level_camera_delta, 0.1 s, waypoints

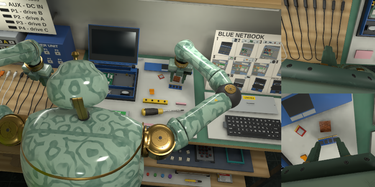R 213 947 797, 0 100 0, 99 0 -17, 46. L -400 874 700, 1 100 6, 97 0 -25, 0. Base. Camera 1842, 3 80 60, 100 -3 0

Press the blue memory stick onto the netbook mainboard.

R499504499500499499536 B500500500
